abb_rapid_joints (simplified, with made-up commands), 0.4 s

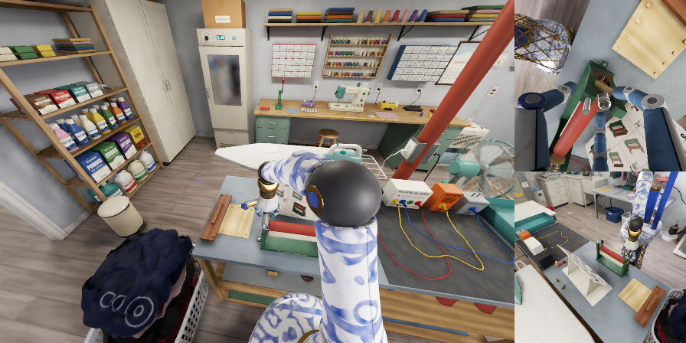R joints -23 23 2 106 0 49 25, 465 189 1016, 2 2 -100, 100 0 2, 55, tips 0 -46 147, 26 15 147, -26 15 147. Torso joints 589. Base. Camera 25 163 1625, 77 11 -63, 14 -99 0
MoveAbsJ [-23.4,23.4,1.8,105.9,-0.4,49.3,25.5], v10, fine, tool0;
g_MoveTo 54.7;
Set_thumb [0.0,-46.3,146.9];
Set_index [26.1,14.7,146.8];
Set_middle [-25.8,14.8,146.7];
Set_torso [589.4];
Set_base [0.0,0.0,0.0];

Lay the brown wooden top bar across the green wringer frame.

MoveAbsJ [-23.2,21.2,1.9,103.7,-0.3,53.9,25.4], v80, fine, tool0;
g_MoveTo 59.8;
Set_thumb [0.0,-38.4,146.9];
Set_index [33.1,18.8,146.8];
Set_middle [-32.8,18.9,146.7];
Set_base [0.0,0.1,0.0];
